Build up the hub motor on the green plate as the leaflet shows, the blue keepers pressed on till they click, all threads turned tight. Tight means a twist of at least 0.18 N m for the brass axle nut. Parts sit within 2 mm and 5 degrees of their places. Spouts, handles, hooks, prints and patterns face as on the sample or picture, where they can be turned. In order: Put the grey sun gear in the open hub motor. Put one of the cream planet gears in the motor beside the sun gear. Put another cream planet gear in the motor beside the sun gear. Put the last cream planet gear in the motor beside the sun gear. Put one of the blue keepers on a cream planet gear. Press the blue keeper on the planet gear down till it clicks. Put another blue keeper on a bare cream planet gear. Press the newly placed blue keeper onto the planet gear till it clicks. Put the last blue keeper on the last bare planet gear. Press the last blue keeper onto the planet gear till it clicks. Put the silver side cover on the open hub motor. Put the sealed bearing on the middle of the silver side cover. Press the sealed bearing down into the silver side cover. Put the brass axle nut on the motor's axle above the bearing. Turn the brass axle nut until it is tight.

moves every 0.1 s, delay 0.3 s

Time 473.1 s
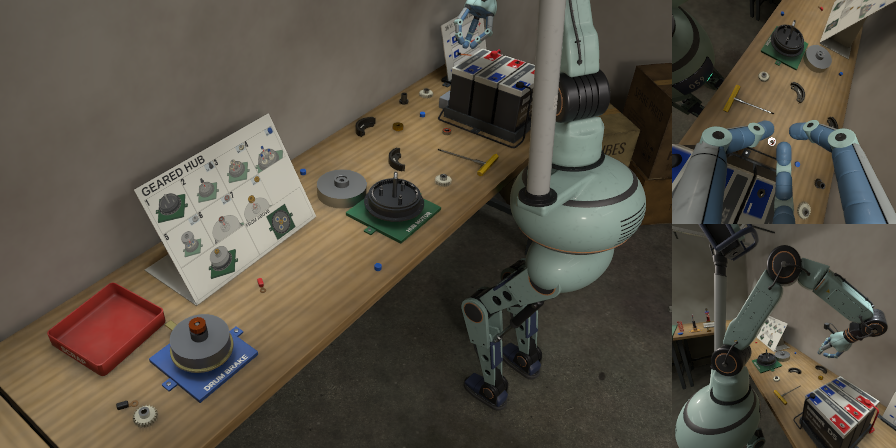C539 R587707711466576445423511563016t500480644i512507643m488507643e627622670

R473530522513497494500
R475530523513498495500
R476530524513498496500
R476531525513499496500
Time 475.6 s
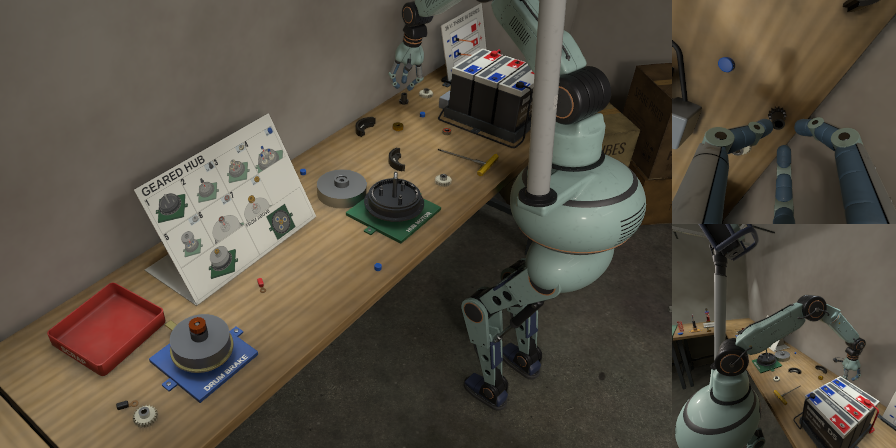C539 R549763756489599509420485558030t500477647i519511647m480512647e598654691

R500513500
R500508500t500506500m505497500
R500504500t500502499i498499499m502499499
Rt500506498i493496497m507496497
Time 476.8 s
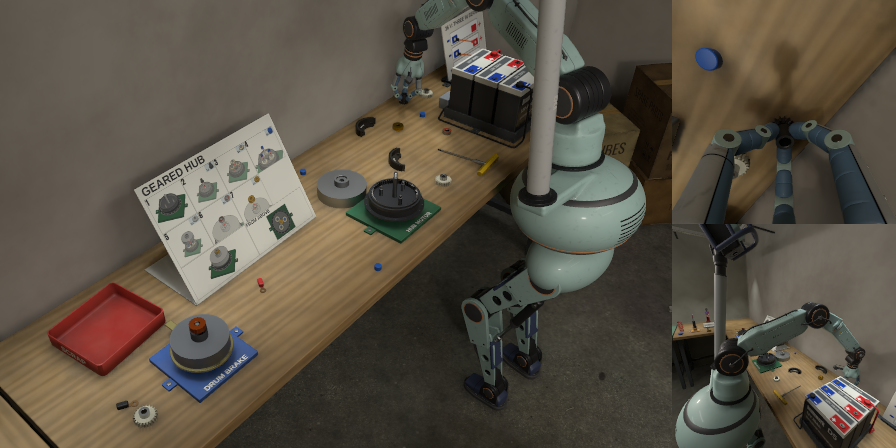C539 R550774758488599510421485559014t500485646i513507646m487508646e597661694

R497471483504498501500
R494469472506498502500i486492492
R492471462508498504500
R492474456508497505500i487492493m513493493
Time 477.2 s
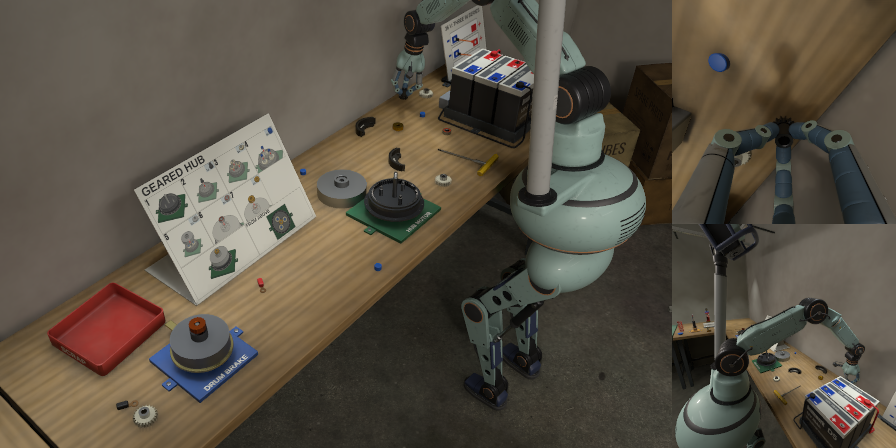C539 R550766756487598512420483558014t500485646i513508646m487507646e598657692

R492477453507496505500t500510495i488492493
R492480452506496505500
R492482451504496505500
R492483451502495505500
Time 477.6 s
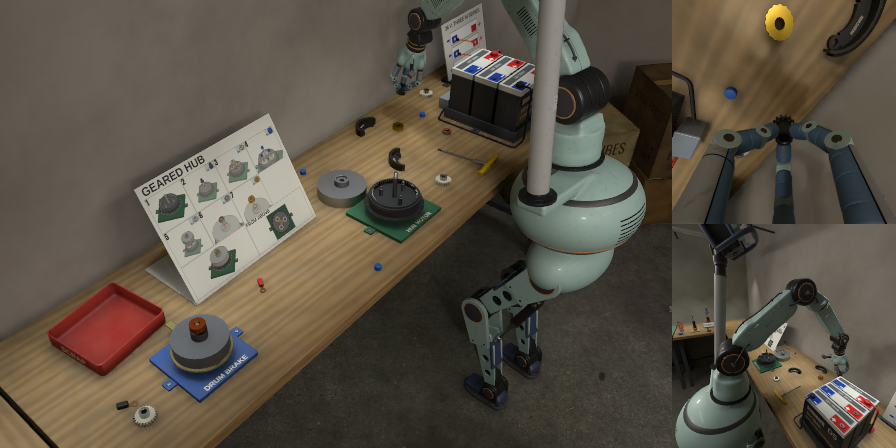C539 R547754739480595522420471552014t500485646i513508646m487507646e600639678

R492484451502494504500
R492485450501494503500
R492486450499493503500
R492487450498493502500
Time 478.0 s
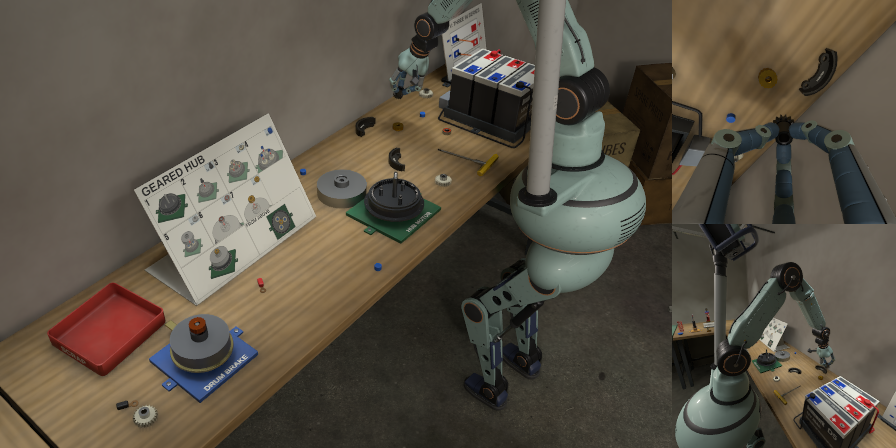C539 R544746718471592526419461544014t500485646i513508646m487507646e605626664

R492488450498493501500
R492489449498492501500
R493490449497491501500
R493491449497491501500
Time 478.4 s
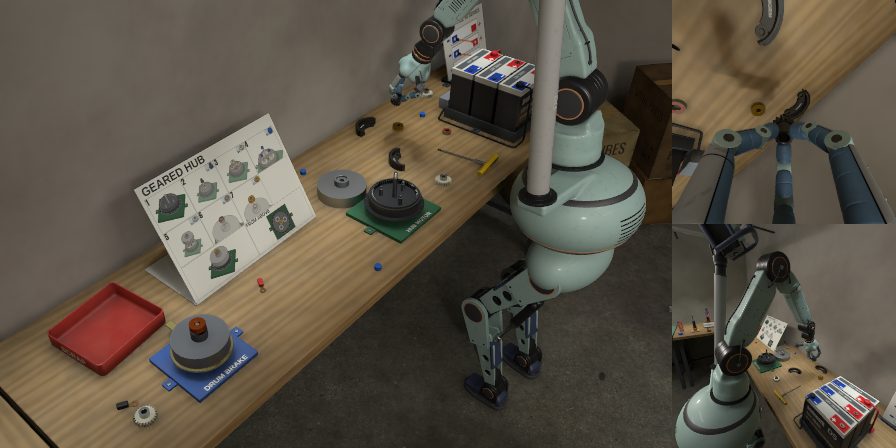C539 R542741698465591524417458537014t500485646i513508646m487507646e610619652

R493491449497491501500
R493491449497490501500
R493492449497490500500
R493494448497490498500
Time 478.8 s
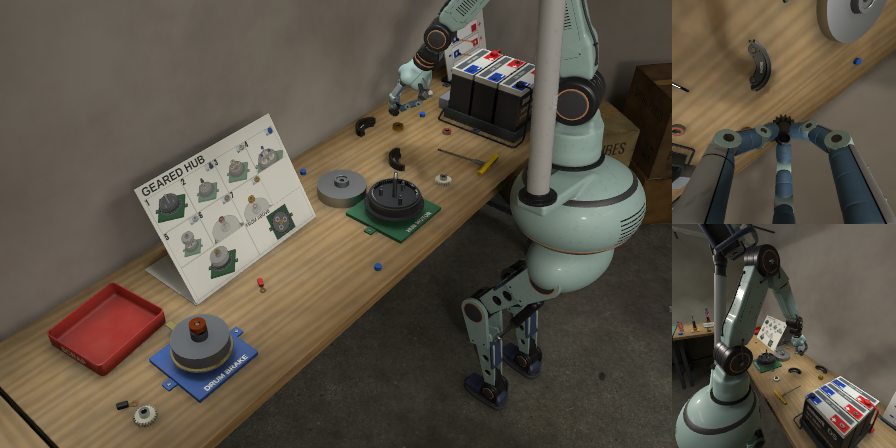C539 R539736673461591516413458526014t500485646i513508646m487507646e615614643

R493494449496490497500
R493495450496489496500
R493496450497489495500
R493498449497489493500
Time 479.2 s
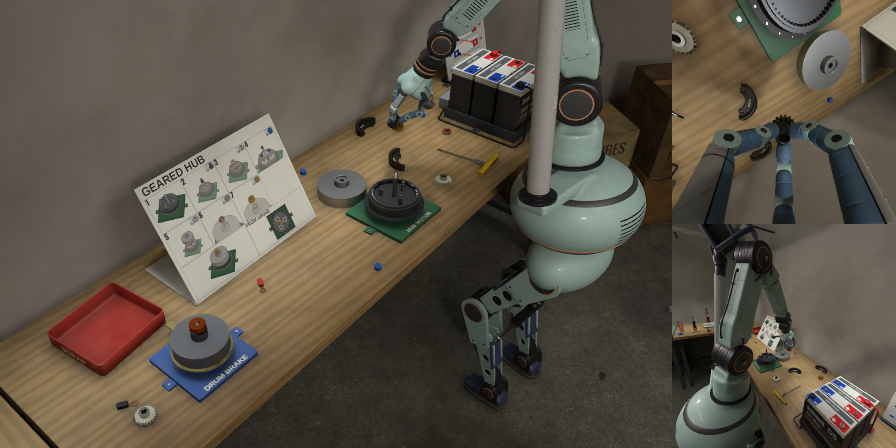C539 R537733651460592506410460515014t500485646i513508646m487507646e620612638

R494500451498490491500i488491493m512494494
R494502454500490490500
R494504457501490490500
R496508465502492491500
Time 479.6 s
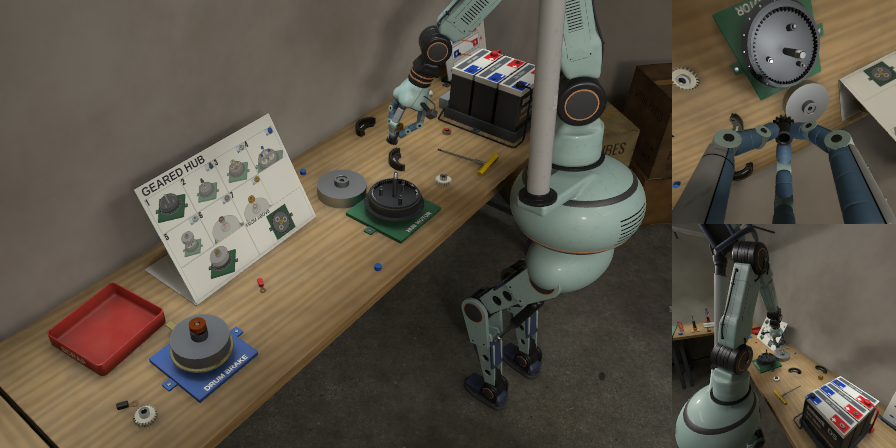C539 R536731631467594498406467503014t500485646i513508646m487507646e618612634

R497510474502495493500
R498510486501497496500
R499509494
R500505498500499500500
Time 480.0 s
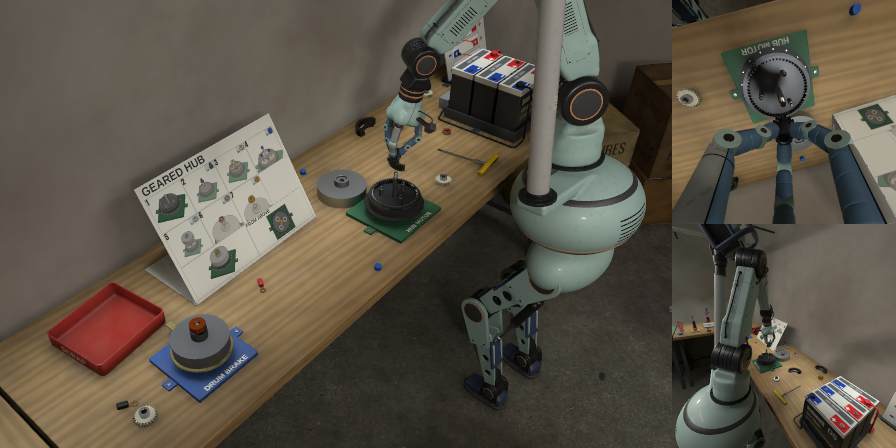C539 R535734612482598498402482488014t500485646i513507646m487508646e609614629

hold
hold
hold
hold
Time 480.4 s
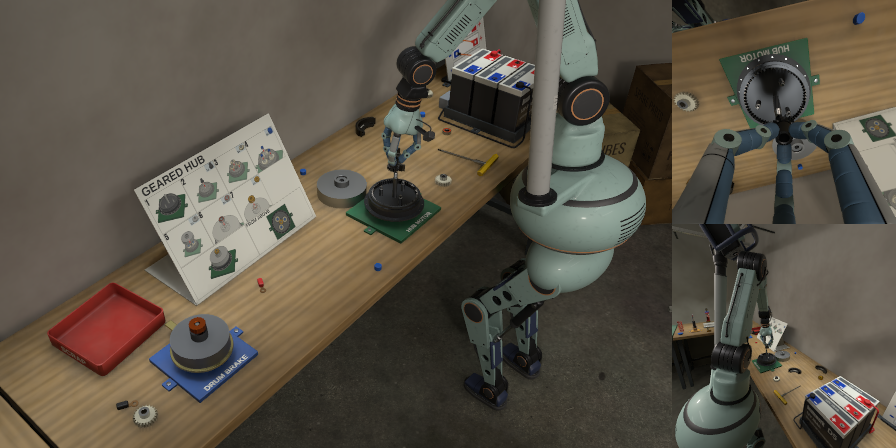C539 R535737609485599498402485486014t500485646i513507646m487508646e605616627

R500501500500501498500
R500502500500502496500
R500502500499503494500
R501503500499503492500
R501506500500502493500
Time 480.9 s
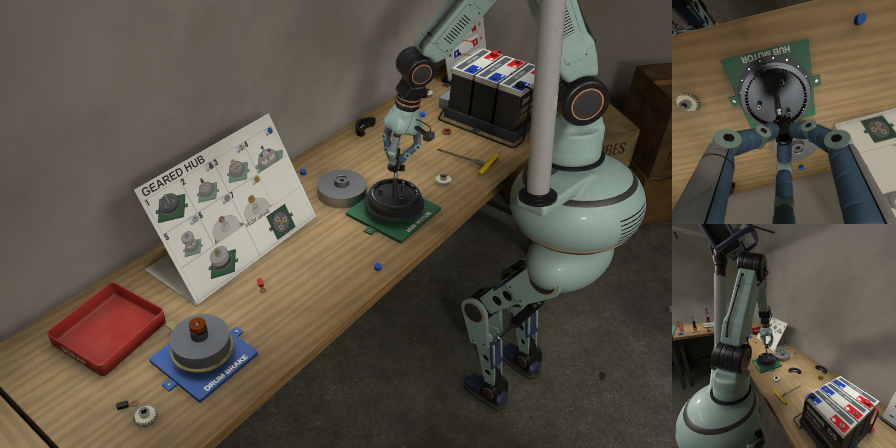C539 R535737609487599499402487487014t500485646i513507646m487508646e604617627

R501509500500502496500
R501513500
R500517500i488492493m511493494
R500523500
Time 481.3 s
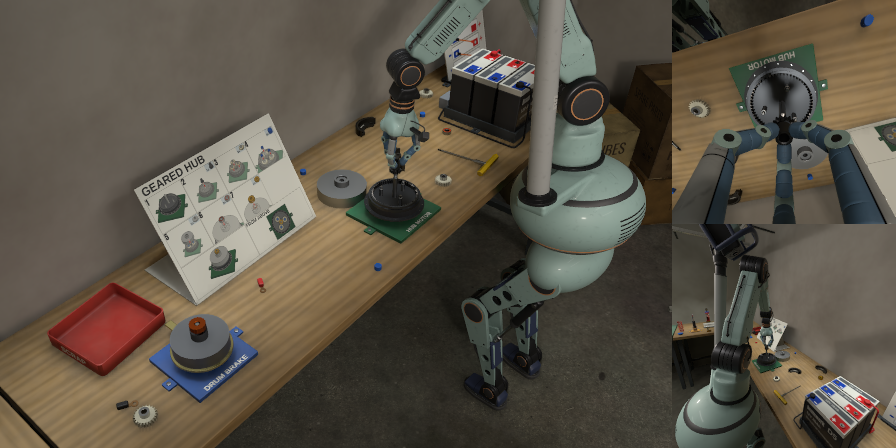C539 R535740609497600498401496491014t500485646i513507646m487508646e600619627

R500526500
R501527500
R501526500
R500519500
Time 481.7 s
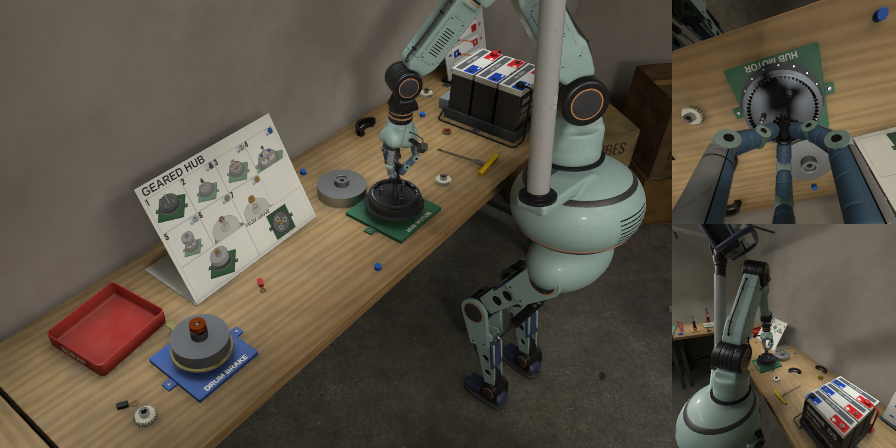C539 R536747609497600498400497491014t500485646i513507646m487508646e594622626

R500511500
R501505500
hold
hold
